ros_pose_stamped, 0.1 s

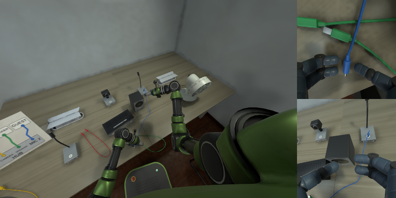R 638 -182 1023, 64 38 -67, 34 -92 -20, 27, tips 0 -22 129, 12 21 130, -12 22 131. L 352 23 752, 2 3 -100, -41 -91 -4, 26, tips 0 22 129, 12 -21 130, -12 -21 130. Base. Camera 106 -22 1630, 60 -18 -78, -28 -96 0
right_pose: {position: {x: 0.6376, y: -0.1817, z: 1.0233}, orientation: {x: -0.905, y: -0.122, z: -0.376, w: 0.159}}
right_gripper: {position: 0.0267}
right_thumb: {thumb_x: 0.0000, thumb_y: -0.0223, thumb_z: 0.1295}
right_index: {index_x: 0.0115, index_y: 0.0213, index_z: 0.1304}
right_middle: {middle_x: -0.0115, middle_y: 0.0217, middle_z: 0.1309}
left_pose: {position: {x: 0.3517, y: 0.0231, z: 0.7518}, orientation: {x: -0.977, y: 0.212, z: -0.007, w: 0.019}}
left_gripper: {position: 0.0259}
left_thumb: {thumb_x: 0.0000, thumb_y: 0.0218, thumb_z: 0.1293}
left_index: {index_x: 0.0115, index_y: -0.0212, index_z: 0.1304}
left_middle: {middle_x: -0.0115, middle_y: -0.0212, middle_z: 0.1304}
base: {forward: 0.0000, left: 0.0000, turn_left: 0.000}

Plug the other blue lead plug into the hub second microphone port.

right_pose: {position: {x: 0.6375, y: -0.1816, z: 1.0234}, orientation: {x: -0.905, y: -0.122, z: -0.376, w: 0.159}}
right_gripper: {position: 0.0273}
right_thumb: {thumb_x: 0.0000, thumb_y: -0.0222, thumb_z: 0.1296}
right_index: {index_x: 0.0115, index_y: 0.0214, index_z: 0.1303}
right_middle: {middle_x: -0.0115, middle_y: 0.0218, middle_z: 0.1308}
left_pose: {position: {x: 0.3514, y: 0.0232, z: 0.7448}, orientation: {x: -0.977, y: 0.211, z: -0.008, w: 0.020}}
left_gripper: {position: 0.0261}
left_thumb: {thumb_x: 0.0000, thumb_y: 0.0219, thumb_z: 0.1295}
left_index: {index_x: 0.0115, index_y: -0.0214, index_z: 0.1305}
left_middle: {middle_x: -0.0115, middle_y: -0.0214, middle_z: 0.1305}
